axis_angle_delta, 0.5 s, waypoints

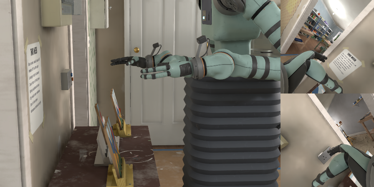R 409 -152 335, 76 65 -9, 65 -76 0, 81, tips 13 -10 103, 18 89 104, 3 90 105. L 308 383 377, 84 -54 -9, -53 -84 12, 81, tips 13 10 103, 18 -89 104, 3 -89 105. Base. Camera 387 1573 531, -4 -98 -19, -100 4 0

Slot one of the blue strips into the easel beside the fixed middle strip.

right position: 1.0 -1.0 -1.5; rotation: -0.67 0.48 0.57 15.7; gripper: 5.3; thumb: 0.0 1.8 0.1; index: 0.0 -1.8 0.1; middle: 0.0 -1.8 0.0
left position: 2.8 -2.9 -2.2; rotation: 0.62 0.45 -0.64 17.0; gripper: 5.3; thumb: 0.0 -1.8 0.1; index: 0.0 1.8 0.1; middle: 0.0 1.8 0.0
base: 0.0 0.0 0.0
